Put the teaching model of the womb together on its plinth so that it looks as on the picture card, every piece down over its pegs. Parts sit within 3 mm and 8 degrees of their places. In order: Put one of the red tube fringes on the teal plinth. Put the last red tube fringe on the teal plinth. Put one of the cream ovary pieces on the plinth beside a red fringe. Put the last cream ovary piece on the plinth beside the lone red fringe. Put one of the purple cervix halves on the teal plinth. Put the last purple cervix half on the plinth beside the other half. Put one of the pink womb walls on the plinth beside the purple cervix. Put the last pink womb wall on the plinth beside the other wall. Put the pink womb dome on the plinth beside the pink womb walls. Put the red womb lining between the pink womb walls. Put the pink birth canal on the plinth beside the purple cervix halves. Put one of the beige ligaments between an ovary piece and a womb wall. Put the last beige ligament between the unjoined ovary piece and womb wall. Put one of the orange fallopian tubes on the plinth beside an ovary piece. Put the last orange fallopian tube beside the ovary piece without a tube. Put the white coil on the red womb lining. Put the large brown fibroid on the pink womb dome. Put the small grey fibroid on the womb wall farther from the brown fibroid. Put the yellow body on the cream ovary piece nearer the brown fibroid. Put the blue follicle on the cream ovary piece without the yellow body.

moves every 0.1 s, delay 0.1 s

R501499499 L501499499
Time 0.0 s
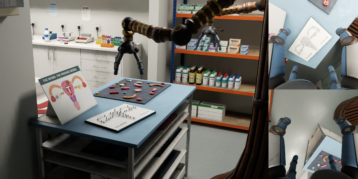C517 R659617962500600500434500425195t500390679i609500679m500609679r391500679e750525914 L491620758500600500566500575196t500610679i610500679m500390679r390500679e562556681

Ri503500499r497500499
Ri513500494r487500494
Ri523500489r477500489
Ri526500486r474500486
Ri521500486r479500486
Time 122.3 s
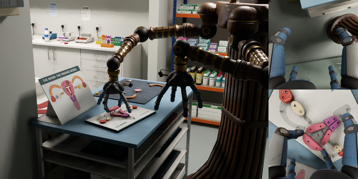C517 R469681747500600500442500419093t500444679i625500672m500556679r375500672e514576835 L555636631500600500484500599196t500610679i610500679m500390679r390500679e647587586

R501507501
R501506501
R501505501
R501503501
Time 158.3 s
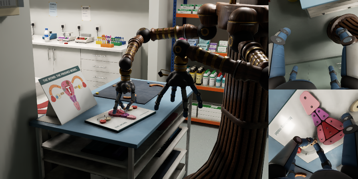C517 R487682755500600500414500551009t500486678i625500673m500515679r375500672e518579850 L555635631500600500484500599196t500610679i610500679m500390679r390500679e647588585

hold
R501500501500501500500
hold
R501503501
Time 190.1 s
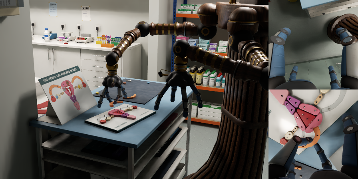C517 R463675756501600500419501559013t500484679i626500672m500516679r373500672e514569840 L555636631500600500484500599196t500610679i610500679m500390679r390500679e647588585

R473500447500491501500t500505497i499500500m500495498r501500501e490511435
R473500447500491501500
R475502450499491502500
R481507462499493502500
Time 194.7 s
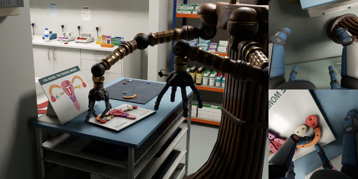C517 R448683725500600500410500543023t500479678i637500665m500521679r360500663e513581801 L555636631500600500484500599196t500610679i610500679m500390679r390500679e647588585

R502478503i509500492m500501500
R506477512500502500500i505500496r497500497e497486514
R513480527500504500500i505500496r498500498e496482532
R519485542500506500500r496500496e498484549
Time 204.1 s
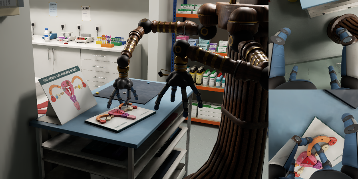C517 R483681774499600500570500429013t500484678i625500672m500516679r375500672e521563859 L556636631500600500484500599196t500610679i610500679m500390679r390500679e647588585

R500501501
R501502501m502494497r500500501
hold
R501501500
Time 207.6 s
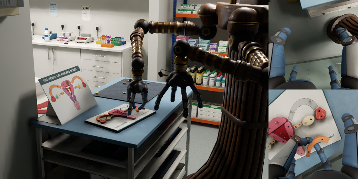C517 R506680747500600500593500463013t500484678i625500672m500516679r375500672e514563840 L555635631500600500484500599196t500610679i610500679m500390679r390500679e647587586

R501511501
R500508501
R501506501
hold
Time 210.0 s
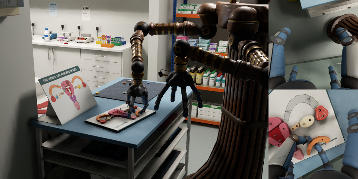C517 R506685747500600500593500463026t500477679i639500663m500523679r359500662e514567840 L555636631500600500484500599196t500610679i610500679m500390679r390500679e647587586

Ri503500498
Ri502500499
hold
R501499501500502500500
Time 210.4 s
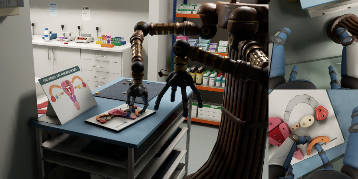C517 R506685747500600500593500463026t500477679i646500657m500523679r354500658e514567840 L555636631500600500484500599196t500610679i610500679m500390679r390500679e647587586

R501500502500506500500
R501500502500506500500t500504500m500495500
R501499502500503500500
Rt500504500m500495500
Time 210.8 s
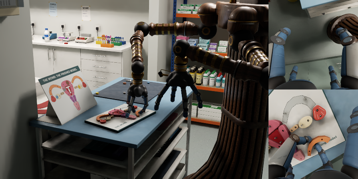C517 R506685748500600500590500457020t500480679i646500657m500520679r354500658e514567841 L555635631500600500484500599196t500610679i610500679m500390679r390500679e647587586

Rt500501500m500498499
Rt500503499i498500502m500495498r502500502
Rt500502500i499500500m500498500r500500499
Rt500501499m500498499
Rt500502499i498500502m500497498r502500501
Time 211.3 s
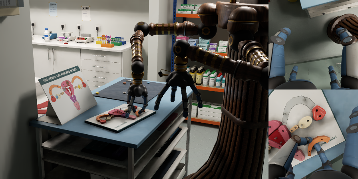C517 R506685748500600500590500457015t500483679i643500660m500517679r357500660e514567841 L555636631500600500484500599196t500610679i610500679m500390679r390500679e647587586

R501500501t500503499i499500501m500496498r501500501
Ri499500501r501500500
hold
Ri498500502r500500499
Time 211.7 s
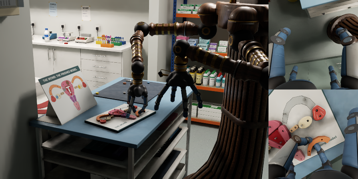C517 R506685748500600500590500457014t500483679i641500662m500517678r363500665e514567840 L555636631500600500484500599196t500610679i610500679m500390679r390500679e647587586

hold
R501496501t500503498i498500501m500495498r497500497
R501491501i498500502r497500498
R500485501t500504498i496500503m500494497r497500498
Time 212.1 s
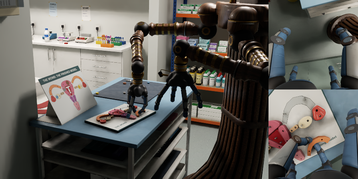C517 R506684748500600500590500457014t500483678i638500665m500517678r367500668e514566841 L555636631500600500484500599196t500610679i610500679m500390679r390500679e647587586

R500480501i494500504r498500498
R495480508500503500500e502488507
R485485519500507500500e504488514
R475490530500510500500i495500503r505500503e507494523
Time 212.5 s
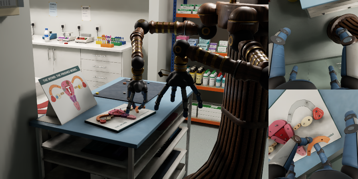C517 R504677750500600500589500454013t500484678i632500669m500516678r366500667e516561845 L556636630500600500484500599196t500610679i610500679m500390679r390500679e647588585

R468495537500513500500i495500503r506500504e508497525
R465499540500515500500i495500503r506500504e509499526
R465501539500515500500r505500503e508502522
R472506532500512500500e506507516
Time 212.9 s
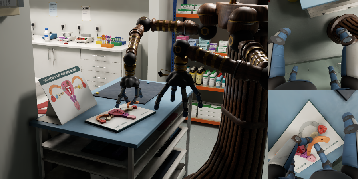C517 R492675764500600500579500439013t500483678i627500671m500516678r371500670e519559854 L555635631500600500484500599196t500610679i610500679m500390679r390500679e647587585

R482510522500507501500e503509508
R491512512500504501500e501510503
R498511505e499508498
R501508502
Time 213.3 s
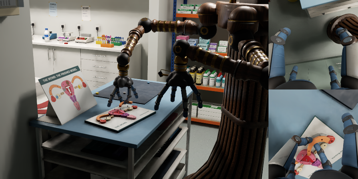C517 R483680774500600500570500429013t500483678i626500672m500516678r374500672e521563860 L556636631500600500484500599196t500610679i610500679m500390679r390500679e647587586

R501503501
hold
hold
R500499500500499500500
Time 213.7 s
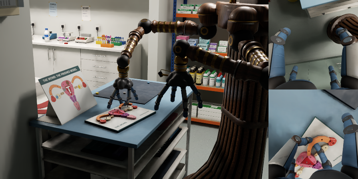C517 R483681774500600500571500429013t500483678i626500672m500516678r374500672e521564860 L556635631500600500484500599196t500610679i610500679m500390679r390500679e647587586

R500500500500498500500
R500501500
R501502501
R502502501
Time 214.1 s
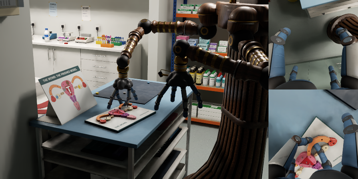C517 R482682774500600500572500430013t500483678i626500672m500516678r374500672e521564859 L555636631500600500484500599196t500610679i610500679m500390679r390500679e647587586

R502501500
R501501501
R500501502
hold
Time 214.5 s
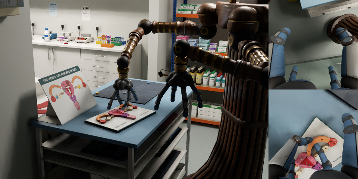C517 R482683774500600500572500430013t500483678i626500672m500516678r374500672e521565859 L556636631500600500484500599196t500610679i610500679m500390679r390500679e647587586

R501500501
R501502501
R501504501
R501504501
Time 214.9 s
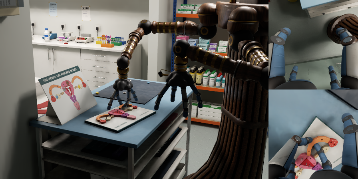C517 R482684774500600500572500430013t500483678i626500672m500516678r374500672e521566859 L556636631500600500484500599196t500610679i610500679m500390679r390500679e647587586

R501503501
R501502501
hold
hold
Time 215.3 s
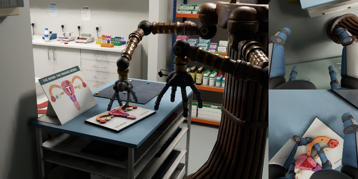C517 R482685774500600500572500430013t500483678i626500672m500516678r374500672e520567859 L555636631500600500484500599196t500610679i610500679m500390679r390500679e647587586

hold
Rt500502499m501497498
Rt500500499m500499500
Rt500499500m500501500
Rt500498500m500502500
Rt500498500m500503500
Rt500497500m500503500
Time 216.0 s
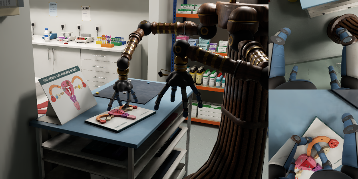C517 R482685774500600500572500430018t500481678i626500672m500518678r374500672e521566859 L555636631500600500484500599196t500610679i610500679m500390679r390500679e647587586

Ri507500495r493500495
Ri513500491m500502500r487500491
R501496501i515500490r485500490
R501489501i511500492r489500492
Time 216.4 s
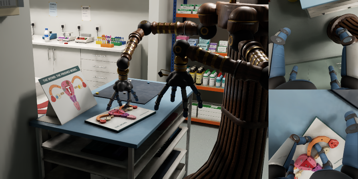C517 R482685774500600500572500430022t500479679i638500664m500521678r362500664e521566859 L555636631500600500484500599196t500610679i610500679m500390679r390500679e647587586

R501482502t500501500i508500494m500498500r492500494e500489501
R501477504t500505498i502500498m500493497r498500498e501485503 Le496499500
R501477515500502500500t500501499i504500496m500498499r496500497e506484512
R502482534500505500500t500505498i502500498m500494497r501500500e513487526
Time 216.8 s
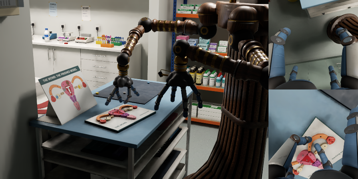C517 R483676776499600500571501429015t500482677i642500661m500517677r355500659e522560862 L556636630500600500484500599196t500610679i610500679m500390679r390500679e647587585

R502486550500507500500t500499501i504500496m500501501r499500499e520489537
R502492560500509499500t500503499i502500498m500496498r501500501e524491540
R502497563500509499500t500497502i505500496m500504503r495500496e526494539
R502499562500509500500m500504502e528495538
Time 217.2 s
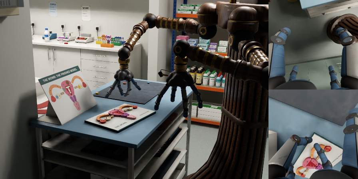C517 R483672801500600500562500421013t500483677i640500662m500516677r357500660e533554880 L556635631500600500484500599196t500610679i610500679m500390679r390500679e647587585

R502500562500509500500r497500497e530496537
R502500562500509500500i504500496e529496532
R503499562500509500500r497500497e530496530
R503499562500509499500i503500497e530498528
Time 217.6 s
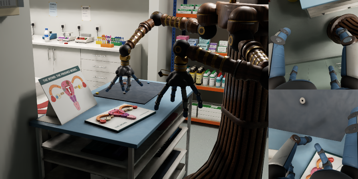C517 R484672828499600500550500413020t500480679i643500660m500520679r357500660e548552896 L556635631500600500484500599196t500610679i610500679m500390679r390500679e647587586

R502500562500509499500i504500496e529499525
R502500562501509500500e528499522
R503500562501509500500e528498520
R502499562500509500500i503500497e525500517
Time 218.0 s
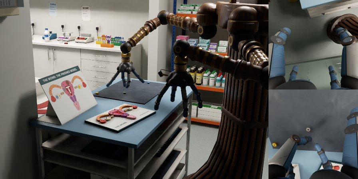C517 R485672856500600500538500407020t500480679i643500660m500520679r356500660e561551907 L555635631500600500484500599196t500610679i610500679m500390679r390500679e647587585

R502499562500509500500e525502516
R502499562501509500500e523504514
R503500561501509500500i503500497e521504512
R502499561500509500500e518505510
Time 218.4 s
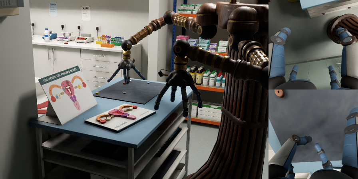C517 R486672883500600499524499403020t500480679i642500661m500520679r356500660e573552913 L555635631500600500484500599196t500610679i610500679m500390679r390500679e647587585

R502499562501509501500e516508509
R502499561501509501500i503500497e513507507
R503499561501509500500e510507505
R503499561501509500500i503500497e507510504
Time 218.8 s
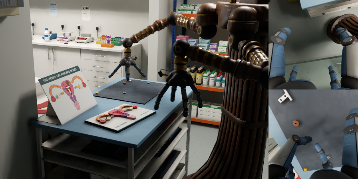C517 R487672911500600499511499401020t500480679i640500663m500520679r356500660e580555917 L555635631500600500484500599196t500610679i610500679m500390679r390500679e647587585

R503500561501509500500i503500497e506513503
R502500561501509501500i506500494e500513501
R502502559501509501500e496517500
R502505555501508500500e492519497
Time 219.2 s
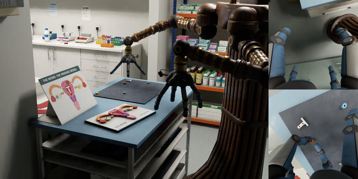C517 R487673938500600499497499400020t500480679i640500663m500520679r356500660e582562918 L555635631500600500484500599196t500610679i610500679m500390679r390500679e647587585

R502509543501507500500e489517495
R501512525
R501507511502502501500
R501502502
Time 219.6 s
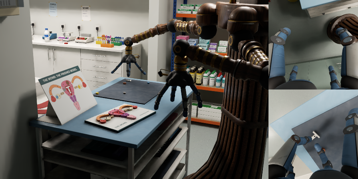C517 R488677952500600499490499401020t500480679i640500663m500520679r356500660e579568917 L555635631500600500484500599196t500610679i610500679m500390679r390500679e647587585

R501499499501500500500
hold
hold
R501505498
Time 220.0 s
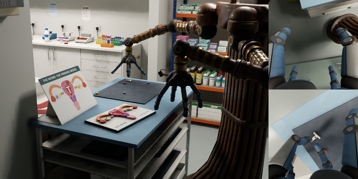C517 R488677952500600500490500401020t500480679i640500663m500520679r356500660e578568917 L555635631500600500484500599196t500610679i610500679m500390679r390500679e647587585

R502511496
R502517496
R502519497500499500500
R502515498
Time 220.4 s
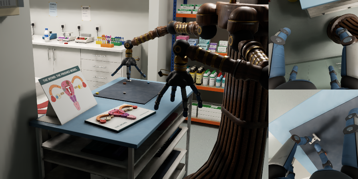C517 R488685950500600500490500400020t500480679i640500663m500520679r356500660e578573916 L555635631500600500484500599196t500610679i610500679m500390679r390500679e647587585

R502509499
R501503500
hold
hold
